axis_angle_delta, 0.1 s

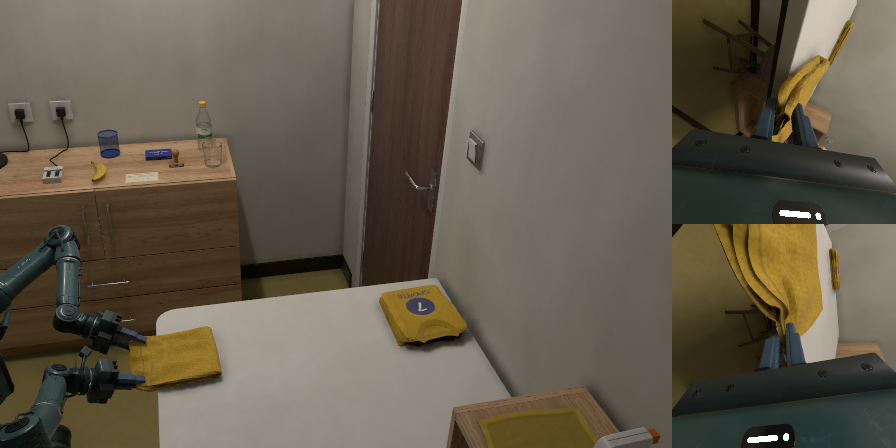R 483 -68 798, 89 21 -40, 42 -1 91, 7. L 486 81 800, 89 -23 -40, 41 0 91, 22. Base. Camera 620 -1454 2077, 22 83 -51, 97 -24 3

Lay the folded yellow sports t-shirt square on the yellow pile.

right position: 0.0 0.0 0.0; gripper: 0.4
left position: -0.2 0.0 -0.3; gripper: 1.2
base: 0.0 0.0 0.0
